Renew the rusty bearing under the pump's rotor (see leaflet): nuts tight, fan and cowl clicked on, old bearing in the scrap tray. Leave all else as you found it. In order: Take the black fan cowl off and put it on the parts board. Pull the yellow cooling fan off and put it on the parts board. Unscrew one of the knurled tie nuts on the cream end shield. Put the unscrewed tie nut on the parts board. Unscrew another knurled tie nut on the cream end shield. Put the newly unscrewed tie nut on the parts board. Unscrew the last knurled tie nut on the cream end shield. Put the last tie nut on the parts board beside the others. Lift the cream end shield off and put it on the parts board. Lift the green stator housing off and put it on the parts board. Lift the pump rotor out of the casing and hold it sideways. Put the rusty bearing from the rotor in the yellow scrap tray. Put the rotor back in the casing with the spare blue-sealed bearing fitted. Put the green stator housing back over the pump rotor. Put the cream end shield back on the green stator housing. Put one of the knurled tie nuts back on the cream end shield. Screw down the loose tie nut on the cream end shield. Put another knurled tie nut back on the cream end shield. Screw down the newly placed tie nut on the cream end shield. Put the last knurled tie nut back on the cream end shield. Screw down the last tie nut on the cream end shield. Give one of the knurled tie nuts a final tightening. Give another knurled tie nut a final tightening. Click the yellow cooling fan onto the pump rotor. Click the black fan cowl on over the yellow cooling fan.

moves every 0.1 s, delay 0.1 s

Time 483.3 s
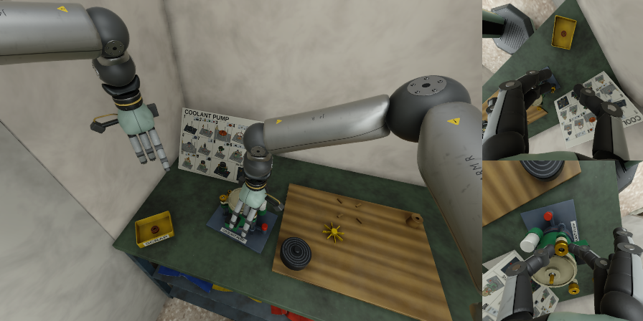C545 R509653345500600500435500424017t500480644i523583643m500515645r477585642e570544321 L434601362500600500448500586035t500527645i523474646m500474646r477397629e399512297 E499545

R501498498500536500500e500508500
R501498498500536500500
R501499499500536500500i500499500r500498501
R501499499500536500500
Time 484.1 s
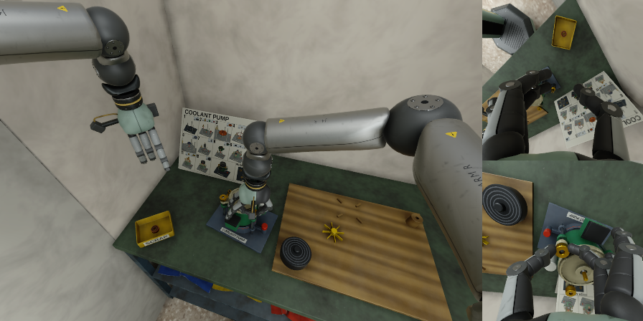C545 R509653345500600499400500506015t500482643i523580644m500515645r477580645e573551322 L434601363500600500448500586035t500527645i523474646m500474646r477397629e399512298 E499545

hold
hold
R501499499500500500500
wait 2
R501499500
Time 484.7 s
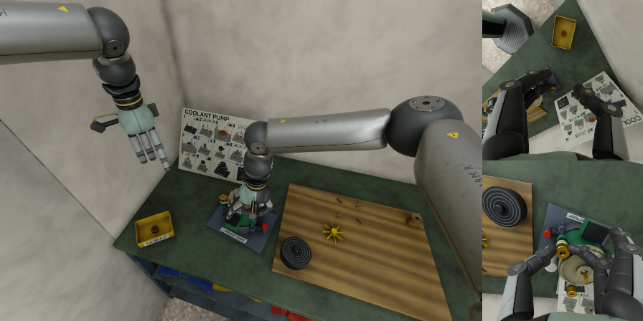C545 R509653344500600499400500506015t500482643i523578645m500515645r477579645e573551322 L434601363500600500448500586035t500527645i523474646m500474646r477397629e399512298 E499545

R501499499
hold
Rt500524489m500463477r500499500
hold
Rt500523489m500464478
R501499501t500511496m500481492
R501498503t500500499m500499500r500501500
R501498503501500499500t500499500m500501500
hold
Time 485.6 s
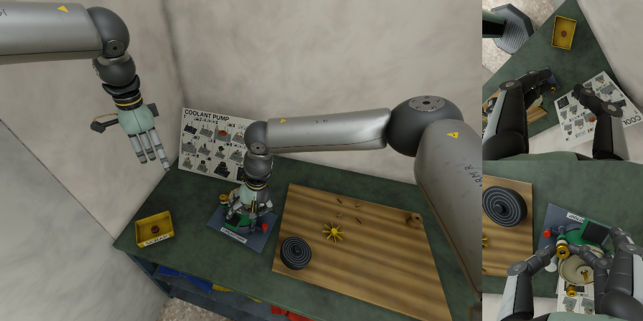C545 R509652345500600499400500506017t500481644i523578645m500516646r477579645e573551322 L434601363500600500448500586035t500527645i523474646m500474646r477397629e399512298 E499545

Rt500500499m500500499
hold
Rt500500499
hold
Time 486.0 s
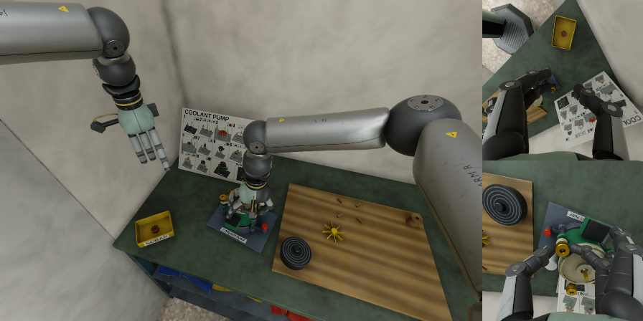C545 R509652345501600499400501506021t500479644i523578645m500519646r477579645e572551322 L434601363500600500448500586035t500527645i523474646m500474646r477397629e399512298 E499545

hold
R501498499t500501500m500497499
R501495499
R501489499
R501489499t500502500
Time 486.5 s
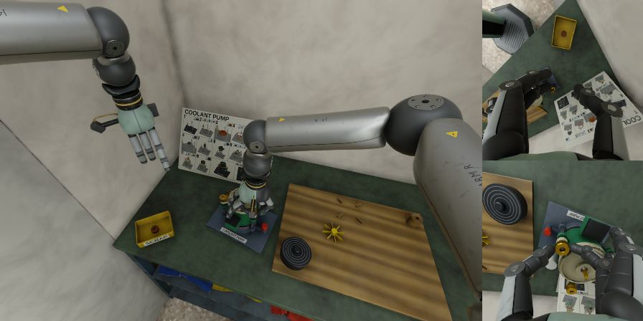C545 R509652345500600500400501506022t500479643i523578645m500519646r477579645e572551322 L434601363500600500448500586035t500527645i523474646m500474646r477397629e399512298 E499545

Rt500501500i500506497m500501500r500505497
R501498498t500499501i500513493m500503501r500513492
Rt500498501i500514492m500504501r500514492
Rt500497501i500513491m500504501r500515490
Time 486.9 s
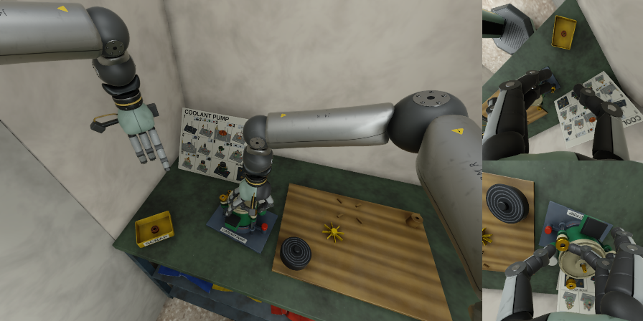C545 R509649345501600500400501506020t500480643i523583642m500517645r477584642e573549322 L434601363500600500448500586035t500527645i523474646m500474646r477397629e399512298 E499545

R502495499t500497501i500512491m500504501r500512491e500494500
R504487499t500497501i500509493r500508493e501483499
R516483499500499500500i500507495r500505495e512479496
R532486499500497500500r500503497e526486493
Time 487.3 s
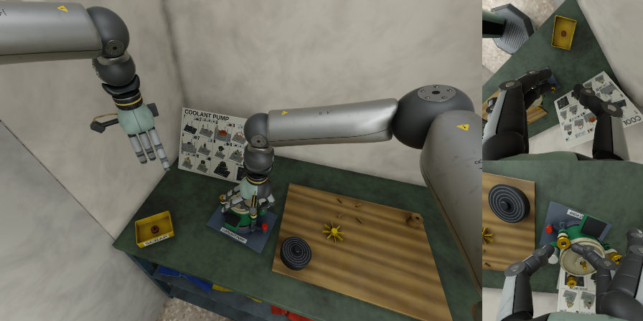C545 R510646345501600500400501506027t500477645i523598632m500522646r477599632e573546321 L434601363500600500448500586035t500527645i523474646m500474646r477397629e399512298 E499545

R546494499500496500500i500502498e536493490
R551502499500495500500e538497488
R552509499500494500500
R550512500500493500500
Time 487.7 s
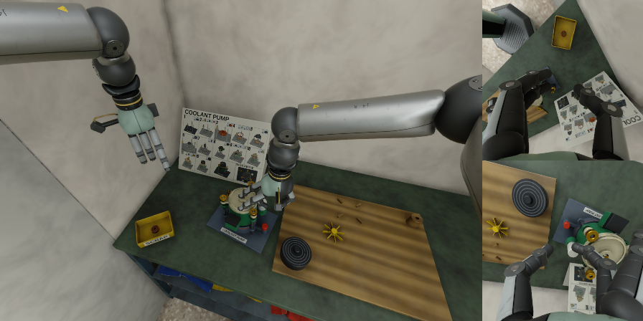C545 R527644346500600500400500501028t500476645i523602630m500522646r477602629e588541317 L434601363500600500448500586035t500527645i523474646m500474646r477397629e399512298 E499545

R550514500500493500500
R549516500500493500500
R548519499500492500500
R547521499501492500500
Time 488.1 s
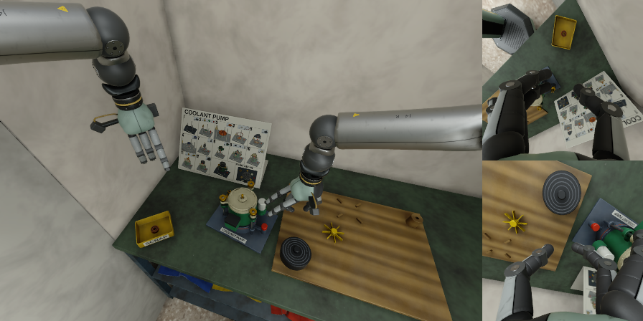C545 R549650346500600499401500490028t500476645i523602629m500522646r477602629e603544310 L434601363500600500448500586035t500527645i523474646m500474646r477397629e399512298 E499545

R546524499501493499500
R545526499500493499500
R542528499500493500500
R540531499500494500500
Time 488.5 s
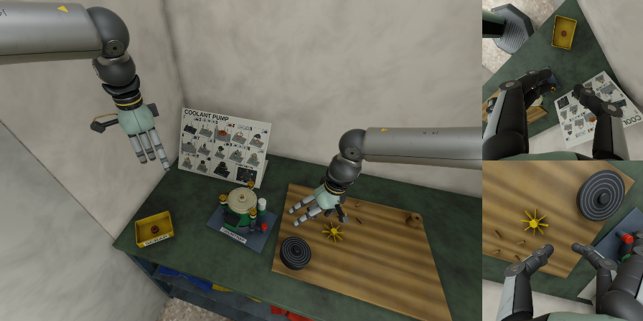C545 R569661347500600499402500478028t500476645i523602629m500522646r477602629e613549303 L434601363500600500448500586035t500527645i523474646m500474646r477397629e399512298 E499545

R535532499501495499500e510525490
R528534499501496499500e506528493
R517530498500498500500e499520499
R508522499500499500500
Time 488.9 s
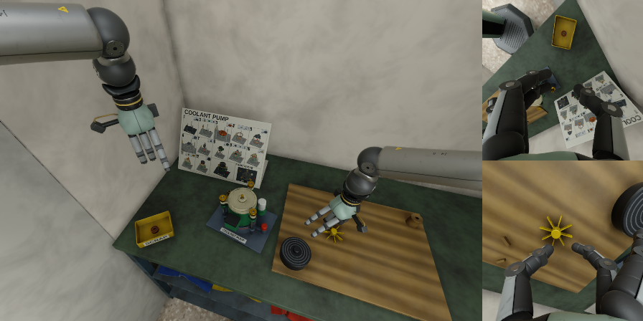C545 R584675347500600500404500471028t500476645i523602629m500522646r477602629e618558298 L433601363500600500448500586035t500527645i523474646m500474646r477397629e398512298 E499545

R502511500
R499504498
hold
hold
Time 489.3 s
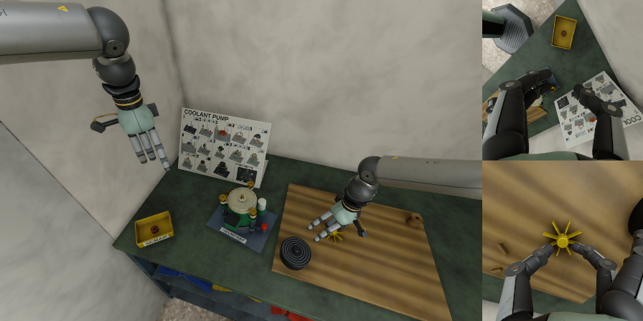C545 R586682347500600499405500470028t500476645i523602629m500522646r477602629e618562298 L434601363500600500448500586035t500527645i523474646m500474646r477397629e399512298 E499545

hold
hold
hold
R499498500
hold
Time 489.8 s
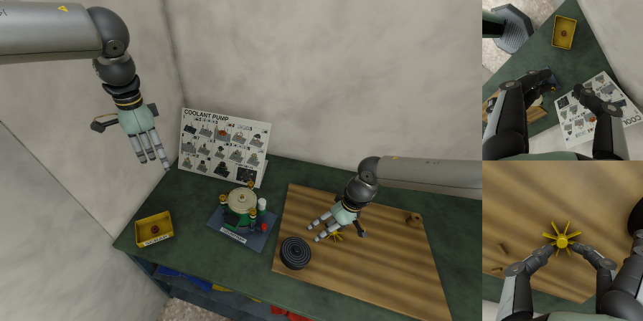C545 R586682347500600500405500470028t500476645i523602629m500522646r477602629e618562299 L433601363500600500448500586035t500527645i523474646m500474646r477397629e399512298 E499545

hold
R499500499
R500506499
R501512499501501500500
R500514499
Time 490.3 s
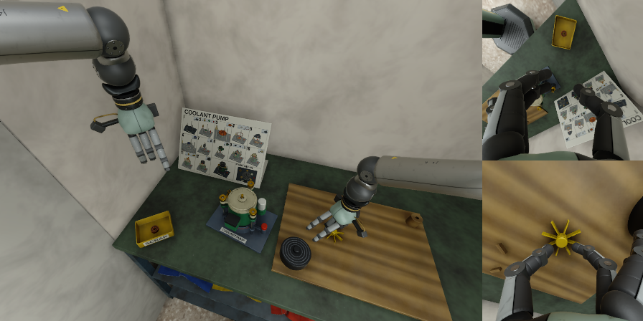C545 R586683347500600500405500470028t500476645i523602629m500522646r477602629e617562299 L434601363500600500448500586035t500527645i523474646m500474646r477397629e399512298 E499545

R499512499
R500506498
R500501498500500500500
hold
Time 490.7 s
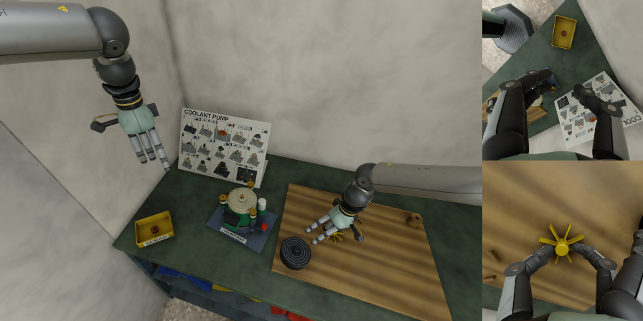C545 R586688347500600500404500470028t500476645i523602629m500522646r477602629e616566299 L434601363500600500448500586035t500527645i523474646m500474646r477397629e399512298 E499545

hold
hold
Rt500504500m500497500
Rt500505500m500493500
Rt500505500
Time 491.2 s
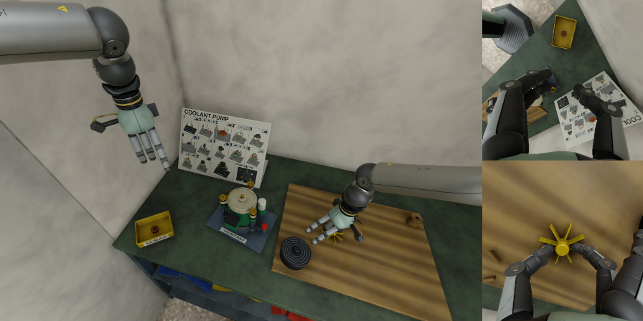C545 R586688347500600500404500470026t500477645i523602629m500521646r477602629e616566299 L433601363500600500448500586035t500527645i523474646m500474646r477397629e399512298 E499545

Rt500505500
Rt500506500m500494500
hold
Rt500508497i500500501m500488495r500499501
Rt500521490i500498502m500468483r500497503
Rt500531482i500494505m500455469r500495504
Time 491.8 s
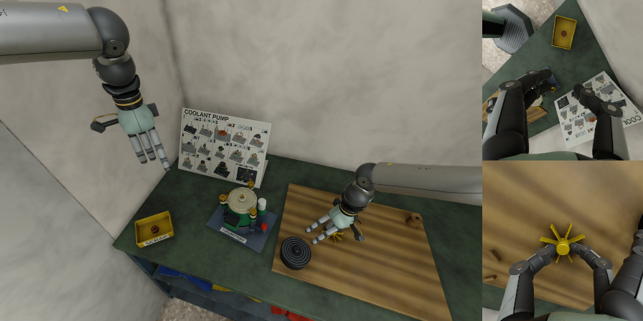C545 R586688347500600500404500470018t500482646i523603629m500517647r477602629e616565300 L434601363500600500448500586035t500527645i523474646m500474646r477397629e399512298 E499545

Ri500494505m500458472r500494505
Rt500530483i500494505m500456470r500494505
Rt500531482i500494505m500454468r500494505
Rt500532481i500493505m500452465r500493505
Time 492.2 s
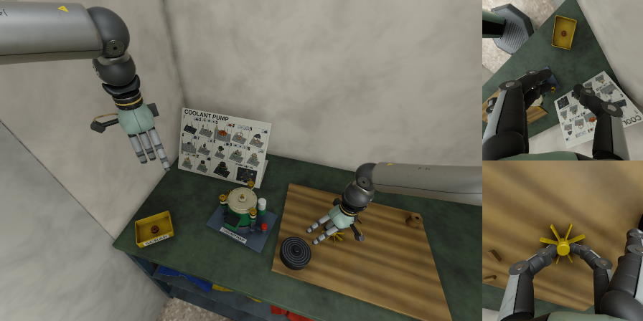C545 R586688347500600500404500470015t500484644i523596634m500516646r477596635e616565299 L434601363500600500448500586035t500527645i523474646m500474646r477397629e399512298 E499545

Ri500493505r500493504
Ri500493504r500493504
Ri500493504r500493504
R500497500i500493504r500493504
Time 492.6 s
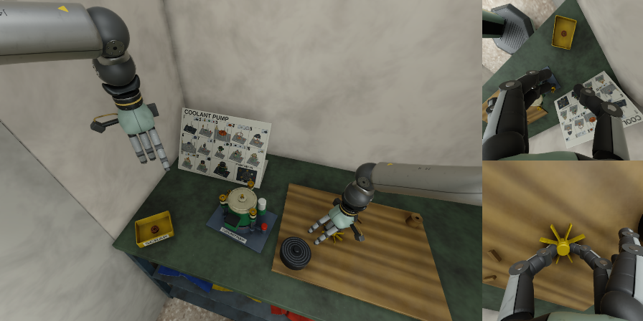C545 R586688347500600500404500470015t500484644i523588640m500516646r477588640e616565299 L434601363500600500448500586035t500527645i523474646m500474646r477397629e399512298 E499545

R500491500i500493504r500493504
R497480500i500494503r500493503
R494468500500498500500
R486461501500497500500
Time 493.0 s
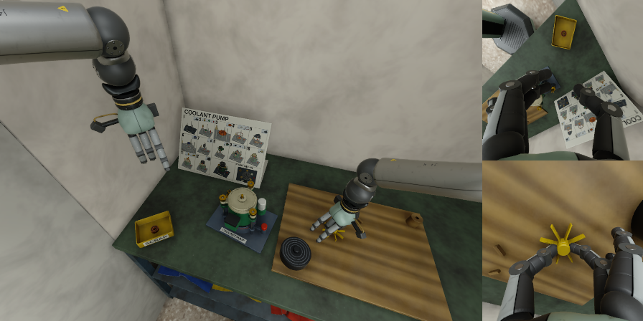C545 R586682347500600500405500470015t500484644i523580644m500516646r477579644e617563299 L433601363500600500448500586035t500527645i523474646m500474646r477397629e399512298 E499545

R475457503500496500500i500498501e495479507
R466458504500494500500e488477514
R460462505500493500500e483481517
R456467506500493500500
